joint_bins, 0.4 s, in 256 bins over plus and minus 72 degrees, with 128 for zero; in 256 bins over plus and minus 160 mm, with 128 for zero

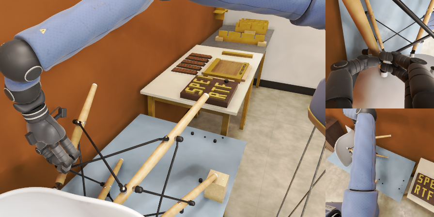R joints 103 4 -129 56 -71 37 -8, 949 -52 355, -15 -3 -99, -84 52 11, 0, tips 0 -12 158, 15 7 158, -15 13 161. Torso joints 756. Base. Camera 686 528 889, -5 -86 -51, -100 6 0

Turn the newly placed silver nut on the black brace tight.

121 139 152 132 121 112 198 0 128 128 128 128 126 128 128 126 128 128 128 128 128
